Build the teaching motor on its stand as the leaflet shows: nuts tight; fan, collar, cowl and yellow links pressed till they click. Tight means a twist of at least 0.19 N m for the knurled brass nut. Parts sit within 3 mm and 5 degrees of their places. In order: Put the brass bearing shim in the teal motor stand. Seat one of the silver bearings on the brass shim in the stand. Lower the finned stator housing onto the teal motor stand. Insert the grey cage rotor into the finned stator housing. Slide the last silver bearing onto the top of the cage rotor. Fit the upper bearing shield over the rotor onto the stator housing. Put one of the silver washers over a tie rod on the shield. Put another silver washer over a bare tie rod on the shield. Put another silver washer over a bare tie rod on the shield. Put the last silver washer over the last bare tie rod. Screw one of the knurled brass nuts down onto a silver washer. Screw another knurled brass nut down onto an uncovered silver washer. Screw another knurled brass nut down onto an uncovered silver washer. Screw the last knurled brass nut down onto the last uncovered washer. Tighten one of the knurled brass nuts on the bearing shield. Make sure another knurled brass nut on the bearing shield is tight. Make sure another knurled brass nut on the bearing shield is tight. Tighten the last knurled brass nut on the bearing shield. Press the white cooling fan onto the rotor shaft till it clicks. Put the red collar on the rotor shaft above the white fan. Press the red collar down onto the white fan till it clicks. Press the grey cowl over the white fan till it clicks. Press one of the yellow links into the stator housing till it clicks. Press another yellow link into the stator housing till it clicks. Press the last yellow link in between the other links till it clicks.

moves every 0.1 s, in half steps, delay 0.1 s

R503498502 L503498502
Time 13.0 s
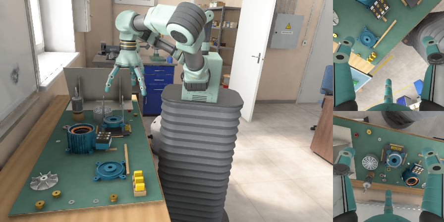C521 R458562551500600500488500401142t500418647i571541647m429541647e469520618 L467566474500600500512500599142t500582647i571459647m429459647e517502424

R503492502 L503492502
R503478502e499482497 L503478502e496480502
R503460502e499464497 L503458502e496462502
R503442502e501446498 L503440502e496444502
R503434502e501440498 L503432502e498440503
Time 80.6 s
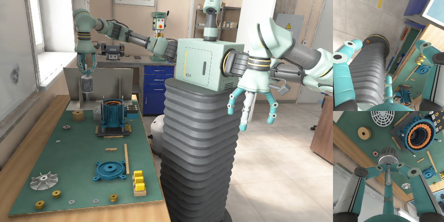C521 R409564533500600500556500417008t500488646i510506646m490506646e429518600 L567566411500600500453500412120t500568646i559467647m442466647e632533416

R639452495i465480466m535480466e504482498
R630474503e501492498
R616500506e496508495
R579534505e493520496
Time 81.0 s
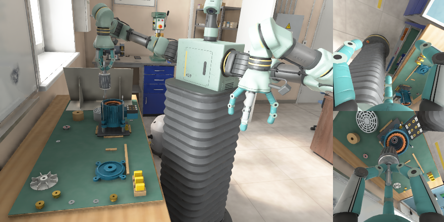C521 R434559531499600500556500417008t500488646i510507646m490506646e430516600 L567566411500600500453500412120t500568646i559467647m442466647e632533416

R541560504e491534499
R513568502e492538502
R502560501e493534500
R501536503e496522499
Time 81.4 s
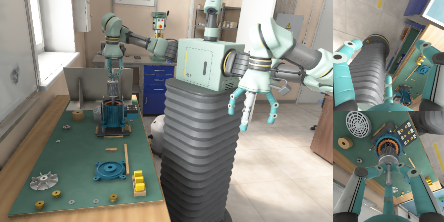C521 R439569531500600500556500417008t500488646i510507646m490506646e429521600 L567566410500600500453500412120t500568646i559467647m442466647e632533416

Re498506499
hold
hold
hold
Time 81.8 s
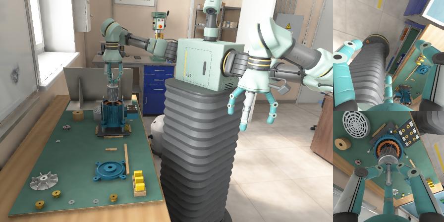C521 R439573532500600500556500417008t500488646i510507646m490506646e428524601 L567566411500600500453500412120t500568646i559467647m442466647e632533416

hold
hold
R502490501
R502490501
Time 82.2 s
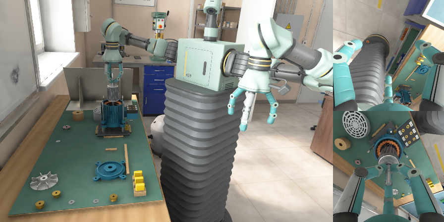C521 R439573531500600500556500417008t500488646i510507646m490506646e428524601 L567566410500600500453500412120t500568646i559467647m442466647e632533416

hold
R503490502
hold
hold
R502494504
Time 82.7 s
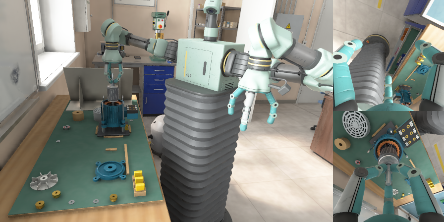C521 R439573532500600500556500417008t500488646i510507646m490506646e428524601 L567566411500600500453500412120t500568646i559467647m442466647e632533416

R502502504
R502512504
R503522502
R503534502
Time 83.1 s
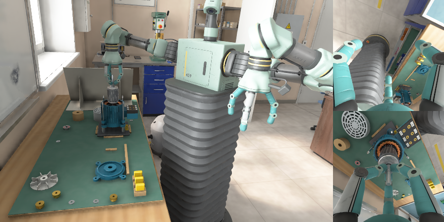C521 R439577532500600500556500417008t500488646i510507646m490506646e428525601 L567566411500600500453500412120t500568646i559467647m442466647e632533416

R503542502
R502540501t500531477i465480467m536481466
R502532501
R503516502
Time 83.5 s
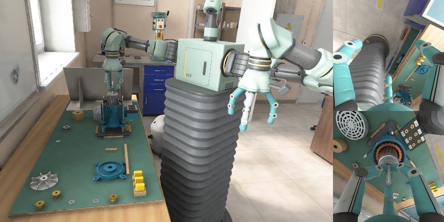C521 R439584532500600500556500417008t500489646i510507646m490507646e428529601 L567566411500600500453500412120t500568646i559467647m442466647e632533416

hold
hold
hold
hold
hold
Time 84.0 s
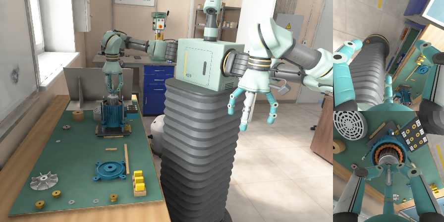C521 R439587532500600500556500417008t500489646i510507646m490507646e428531602 L567566411500600500453500412120t500568646i559467647m442466647e632533416

hold
R504486501
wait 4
R502492501
R502496501
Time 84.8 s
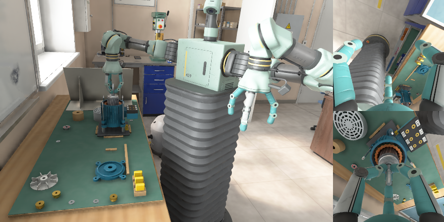C521 R439587532500600500556500417008t500489646i510507646m490507646e428531601 L567566411500600500453500412120t500568646i559467647m442466647e632533416

R503500502
R503502502
R503502502
R503502502
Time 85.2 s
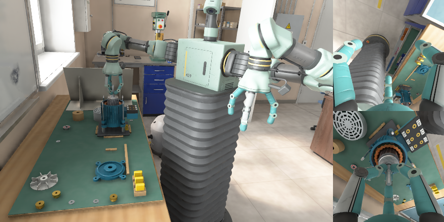C521 R439589532500600500556500417008t500489646i510507646m490507646e428532601 L567566411500600500453500412120t500568646i559467647m442466647e632533416

R503502502
R503502502
R503502502
R503502502
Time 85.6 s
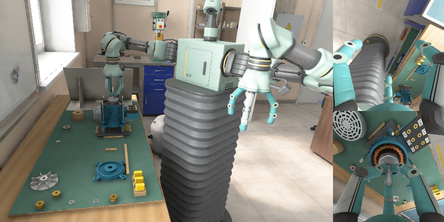C521 R439591532500600500556500417008t500489646i510507646m490507646e427532601 L567566410500600500453500412120t500568646i559467647m442466647e632533416

R503502502
R503502502
R503500502
R503500502
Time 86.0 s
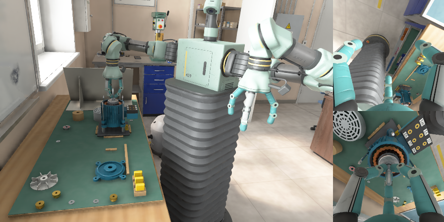C521 R439593532500600500556500417008t500489646i510507646m490507646e427534601 L567566411500600500453500412120t500568646i559467647m442466647e632533416

R503502502
R503502502
R503502502
R502502501
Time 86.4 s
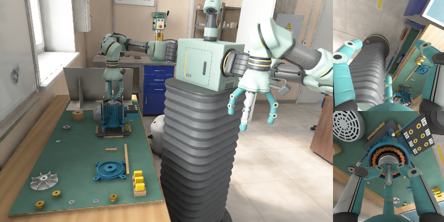C521 R439595532500600500556500417008t500489646i510507646m490507646e427535601 L567566410500600500453500412120t500568646i559467647m442466647e632533416

R503502502
R503502502
R503502502
R503502502
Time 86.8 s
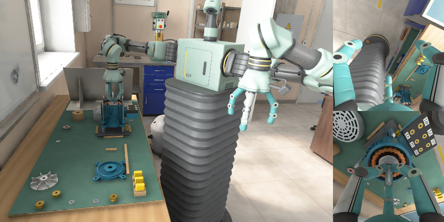C521 R439597532500600500556500417008t500489646i510507646m490507646e427536601 L567566410500600500453500412120t500568646i559467647m442466647e632533416

R503500502
hold
hold
hold
R503492502
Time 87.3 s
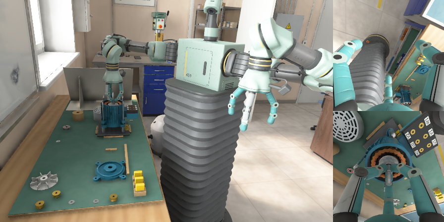C521 R439598532500600500556500417008t500489645i510507646m490507646e427536601 L567566410500600500453500412120t500568646i559467647m442466647e632533416

R502496504t500524484i472484477m529484476
R503494502t500509496i489494494m511494494
Rt500499500i501500500m499500500
Rt500498500i502501500m499501500
Rt500497499i502501499m498501499
Rt500497499i503502499m498502499
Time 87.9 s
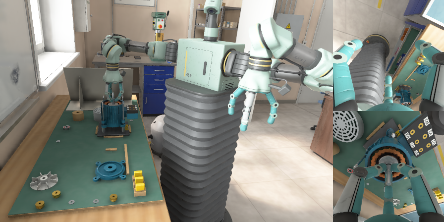C521 R439597532500600500556500417013t500486646i512508646m487508647e427536601 L567566411500600500453500412120t500568646i559467647m442466647e632533416

R501498503t500491500i507504500m493504499
Rt500493501i507503501m493504500
Rm495502501
hold
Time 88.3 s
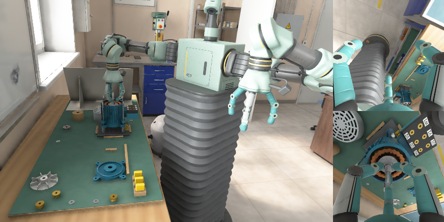C521 R439597532500600500556500417026t500479646i517511646m482511646e427536601 L567566410500600500453500412120t500568646i559467647m442466647e632533416

R501494503
R501476503i501500500
R502450501
R499418502e503456499
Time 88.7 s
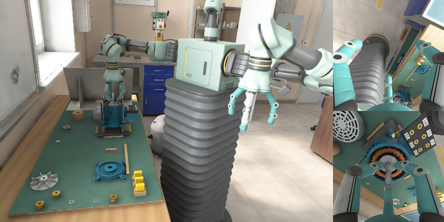C521 R439596532500600500556500417030t500478646i519511646m480512647e427536601 L567566410500600500453500412120t500568646i559467647m442466647e632533416

R493402500t500495500i504502500m497502500
R464422500t500491500i508504500m493504500
R433458496i507504500
R407512495
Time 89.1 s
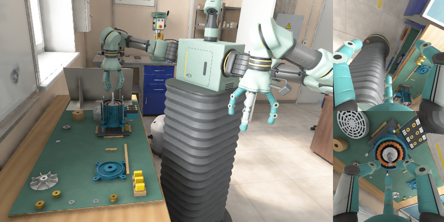C521 R436582532500600500556500417041t500471647i524514646m476514647e428529602 L567566410500600500453500412120t500568646i559467647m442466647e632533416

R398550494
R399576497
R401582496
R404584496
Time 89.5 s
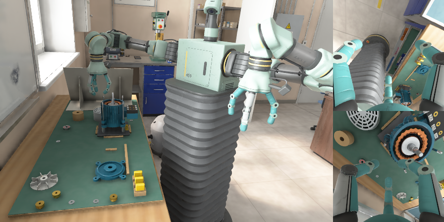C521 R417592530501600500556500417047t500469646i527516647m473516647e427532600 L567566410500600500453500412120t500568646i559467647m442466647e632533416

R407584495
R407586495
R405586494
R404586496
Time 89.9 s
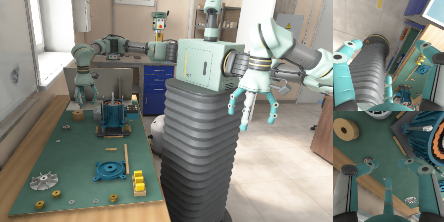C521 R402605529501600500556500417047t500469646i527516647m473516647e426537596 L567566411500600500453500412120t500568646i559467647m442466647e632533416

R405584494
R411580496
R418572496
R436558495
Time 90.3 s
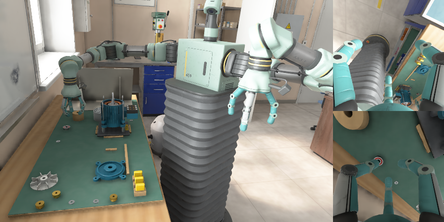C521 R386619528501600500556500417047t500469646i527516647m473516647e424545587 L567566410500600500453500412120t500568646i559467647m442466647e632533416

R452544496
R472524498
R487510501
hold
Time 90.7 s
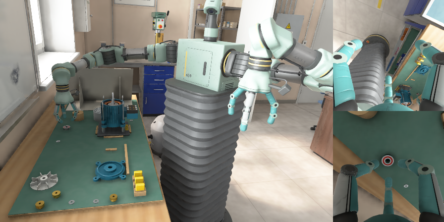C521 R378627527501600500556500417047t500469646i527516647m473516647e424550579 L567566410500600500453500412120t500568646i559467647m442466647e632533416

hold
hold
R503512502
R503526502
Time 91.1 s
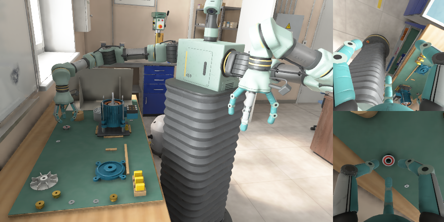C521 R378627527500600500556500417047t500469646i527516647m473516647e424551578 L567566411500600500453500412120t500568646i559467647m442466647e632533416

R503540502
R503544502
R502542504
R503534502
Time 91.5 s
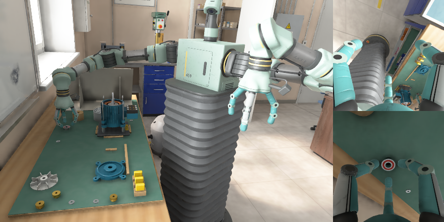C521 R378635528500600500556500417047t500469646i527516647m473516647e425555577 L567566410500600500453500412120t500568646i559467647m442466647e632533416

R502520501
hold
hold
Rt500504500i497498500m504497500
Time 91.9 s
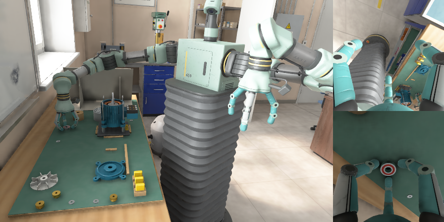C521 R378638527500600500556500417047t500469646i527516647m473516647e425557576 L567566410500600500453500412120t500568646i559467647m442466647e632533416

Rt500511500i491495500m509494500
Rt500503499i495497499m505497498
Rt500502500i498499500m503499500
Rt500501500i499500500m501499500
